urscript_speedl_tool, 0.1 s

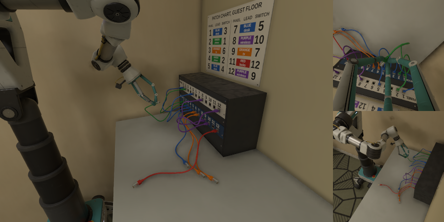R -80 273 752, 54 84 5, 2 -6 100, 7, tips 0 -21 199, 4 1 200, -4 0 200. Base. Camera 1262, -3 40 92, 100 6 0

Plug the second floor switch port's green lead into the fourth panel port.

speedl(in_tool([-0.081, 0.057, -0.022, -0.39, -0.15, -0.47]), a=5)
rq_move(236)
set_thumb([0.000, 0.000, 0.000])
set_index([0.000, 0.000, 0.000])
set_middle([0.000, 0.000, 0.000])
set_base([0.000, 0.000, 0.00])
